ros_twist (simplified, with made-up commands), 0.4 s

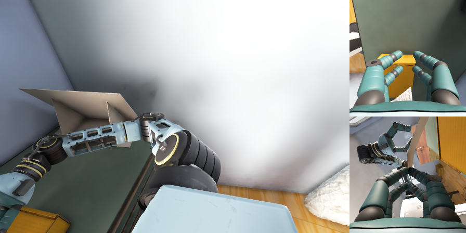R 452 -68 1012, -7 100 2, -34 -1 -94, 0, tips 19 -5 131, 19 6 131, -19 5 130, -19 -6 130. L 526 128 975, 2 0 -100, 100 2 2, 20, tips 18 18 131, 19 -18 131, -19 -18 131, -19 18 131. Base. Head -80 38. Camera 68 -93 1339, 14 -77 -62, -98 -17 0

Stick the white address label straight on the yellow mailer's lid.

right_twist: {linear: {x: 0.001, y: 0.009, z: 0.000}, angular: {x: 0.00, y: 0.00, z: 0.00}}
right_gripper: {position: 0.000}
right_thumb: {thumb_x: 0.000, thumb_y: 0.000, thumb_z: 0.000}
right_index: {index_x: 0.000, index_y: 0.000, index_z: 0.000}
right_middle: {middle_x: 0.000, middle_y: 0.000, middle_z: 0.000}
right_ring: {ring_x: 0.000, ring_y: 0.000, ring_z: 0.000}
left_twist: {linear: {x: 0.001, y: 0.008, z: -0.002}, angular: {x: 0.00, y: 0.00, z: 0.00}}
left_gripper: {position: 0.020}
left_thumb: {thumb_x: 0.000, thumb_y: 0.000, thumb_z: 0.000}
left_index: {index_x: 0.000, index_y: 0.000, index_z: 0.000}
left_middle: {middle_x: 0.000, middle_y: 0.000, middle_z: 0.000}
left_ring: {ring_x: 0.000, ring_y: 0.000, ring_z: 0.000}
cmd_vel: {linear: {x: -0.006, y: -0.035}, angular: {z: -0.075}}
head: {pan: 0.00, tilt: 0.00}
